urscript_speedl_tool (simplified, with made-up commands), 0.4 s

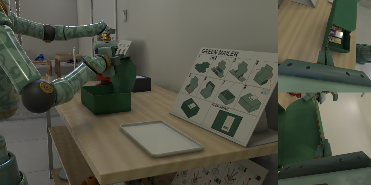R -76 107 1296, 46 -11 88, -13 -99 -5, 2. L -141 156 1515, 25 77 -59, -91 -2 -41, 2. Base. Camera 332, 0 19 98, 100 0 0

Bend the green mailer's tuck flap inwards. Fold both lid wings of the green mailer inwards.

right: speedl(in_tool([0.003, -0.011, -0.001, -0.27, 0.00, -0.22]), a=5)
right: rq_move(255)
left: speedl(in_tool([0.000, 0.000, 0.000, 0.00, 0.00, 0.00]), a=5)
left: rq_move(254)
set_base([0.000, 0.000, 0.000])
